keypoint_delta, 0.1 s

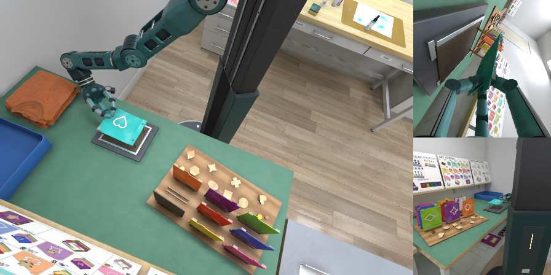R -272 768 449, 65 12 -75, 10 -99 -7, 0, tips 0 -9 153, 6 3 150, -6 3 152. Base. Camera 863, 14 89 44, 99 -15 0

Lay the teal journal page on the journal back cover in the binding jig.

R502490494498531510501532505t500499500i501500500m499500500 B500500500
